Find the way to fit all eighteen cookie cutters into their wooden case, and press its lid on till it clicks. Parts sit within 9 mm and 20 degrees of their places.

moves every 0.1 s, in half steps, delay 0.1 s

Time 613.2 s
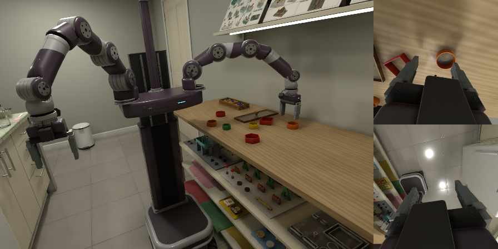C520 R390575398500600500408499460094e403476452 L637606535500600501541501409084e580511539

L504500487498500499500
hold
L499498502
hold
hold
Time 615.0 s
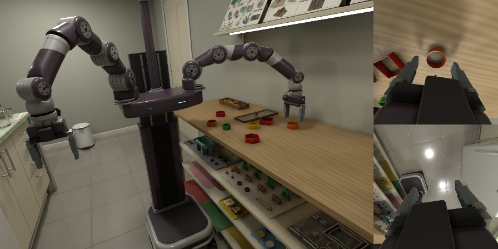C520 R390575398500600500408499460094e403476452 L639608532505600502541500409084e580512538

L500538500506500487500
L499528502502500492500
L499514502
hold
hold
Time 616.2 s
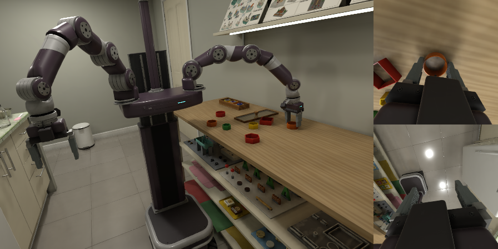C520 R390575398500600500408499460094e403476452 L639615532511599505541500409059e580514537

L496456505
L490438524
L476434555500500500500
L467446582
L462468597
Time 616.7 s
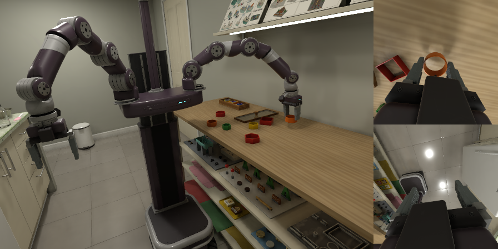C520 R390575398500600500408499460094e403476452 L636602541512599505540500409059e576500543

L458488604
L457496606
L458498608
L458498608
L456498608
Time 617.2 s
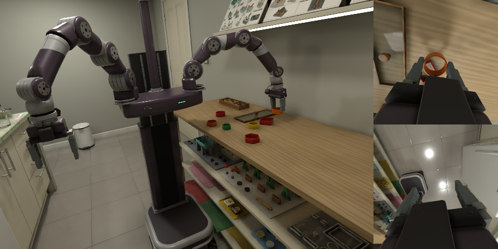C520 R390575398500600500408500460094e403477452 L626600565511599505540500409059e571494558

L456498608
L456498608
L457498606
L459498606
L458500608502498501500
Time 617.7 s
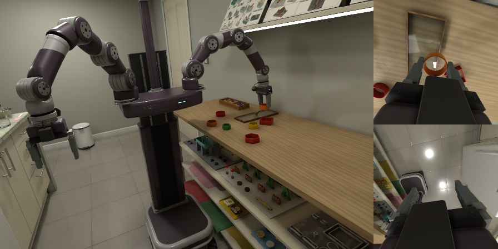C520 R390575398500600500408500460094e403477452 L616600592511599505540500409059e565492574

L456500608
L457498606
L459498606
L459498606
L459500606
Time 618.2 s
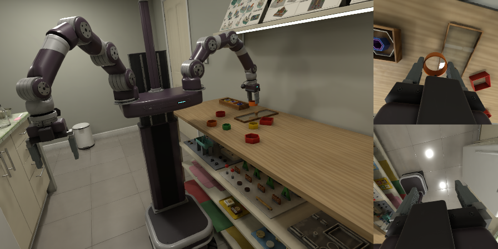C520 R390575398500600500408500460094e403477452 L605600619511599505541500409059e559495589

L457500606
L462502597
L469508576
L479508550
L490504524
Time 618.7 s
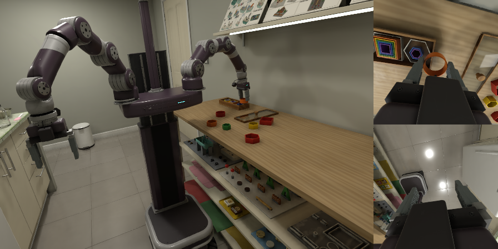C520 R389575398500600500408500460094e403477452 L596601643511599505541500409059e553501601

hold
hold
hold
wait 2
L501500498
hold
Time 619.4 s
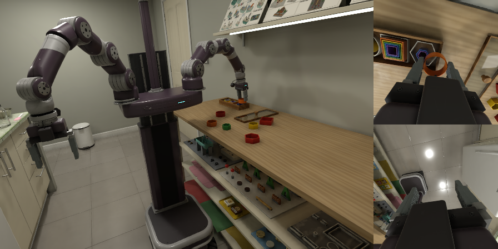C520 R390575398500600500408499460094e403477452 L596601644511599506541501409059e553502601

hold
hold
B497500500
B487500500
B473500500
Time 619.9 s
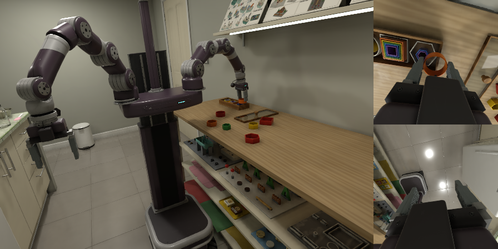C520 R389575399499600500408499460094e403477453 L595601645510599506541501409059e552502603

B459500500
B448500500
L496500507 B440500500
B437500500
B437500500
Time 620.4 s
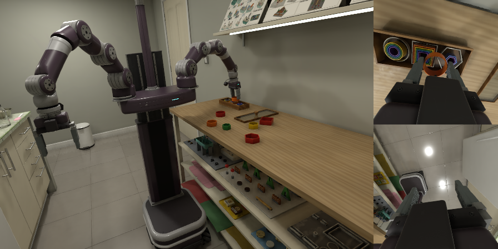C520 R378574425500600499408499460094e392476478 L584602671511599505541501409059e542502627

B440500500
B448500500
B458500501
B472500501
B486500500
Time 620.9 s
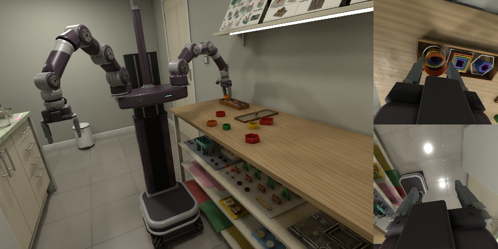C520 R368574448500600499409499460094e382477500 L574602694511599505541500409059e532502650

hold
hold
hold
hold
hold
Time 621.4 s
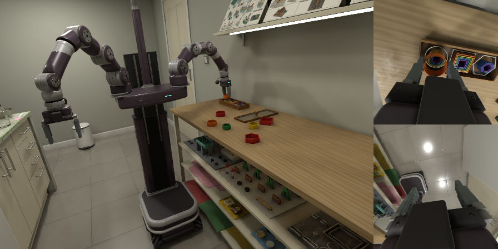C520 R368575447500600500409499460094e382477501 L574602693511599506541501409059e531502651

hold
hold
hold
L504502495
L506506494
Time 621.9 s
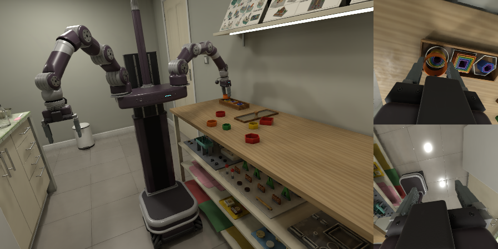C520 R368575447500600500409499460094e382477501 L574602693511599506541501409059e532502651

L504506495
hold
hold
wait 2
L499506497
L499514496
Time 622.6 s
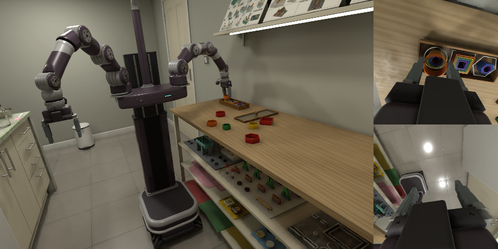C520 R368575447500600500409499460094e382477501 L575603693511599506541501409059e532503650

L501518498
L500516500
L500526500
L498534499
L500530500
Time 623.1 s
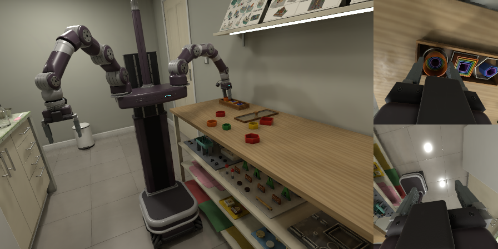C520 R368575447500600500409499460094e382477501 L575610692510599505541501409059e533508651

L499520502500500500514
L498508499500500500504
L498498499
L500478500
L497462495
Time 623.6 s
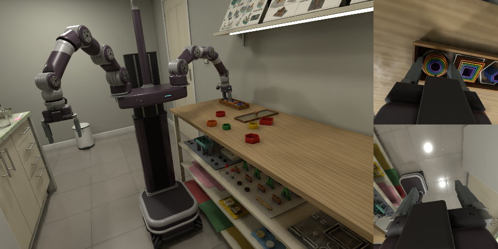C520 R368575447500600500409499460094e382477501 L575611693510599505541501409063e533509652

L488460467
L479470436499500502529
L470484412498500506500
L465492400
L465498396496500505500
